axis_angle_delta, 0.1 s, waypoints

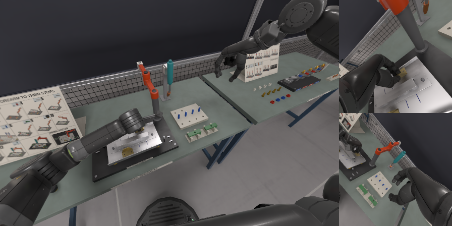R 450 -285 371, 0 1 -100, 82 57 0, 34, tips 15 23 125, 24 71 126, 6 72 126, -10 40 66, -21 39 59. L 467 86 96, 3 4 -100, -97 -23 -4, 0, tips 15 -39 124, 24 -52 125, 7 -52 125, -10 -42 56, -22 -42 51. Base. Head -9 47. Camera 72 -14 615, 67 -10 -73, -15 -99 0

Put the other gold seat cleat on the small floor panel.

right position: 0.0 0.1 0.0; rotation: -0.76 0.25 0.60 0.3; gripper: 3.4; thumb: 0.0 0.0 0.0; index: 0.0 0.0 0.0; middle: 0.0 0.0 0.0; ring: 0.0 0.0 0.0; little: 0.0 0.0 0.0
left position: -0.2 0.2 -0.2; thumb: 0.2 -1.6 -0.6; index: -0.2 0.8 -0.3; middle: -0.2 0.7 -0.4; ring: 0.0 0.0 0.0; little: 0.0 0.0 0.0
base: 0.0 0.0 0.0
head: 0.0 -0.2
